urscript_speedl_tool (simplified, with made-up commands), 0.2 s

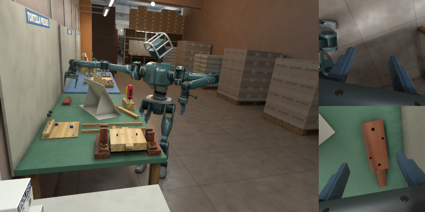R -766 421 1802, -15 98 -10, -93 -17 -31, 78. L 226 496 1535, -1 100 -1, -30 -1 -96, 56. Base. Camera 1387, 2 29 96, 100 -8 0

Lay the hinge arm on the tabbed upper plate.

right: speedl(in_tool([-0.089, 0.013, 0.196, 0.03, 0.01, 0.07]), a=5)
right: rq_move(75)
left: speedl(in_tool([0.000, 0.000, 0.000, 0.00, 0.00, 0.00]), a=5)
left: rq_move(126)
set_base([0.000, 0.000, 0.00])
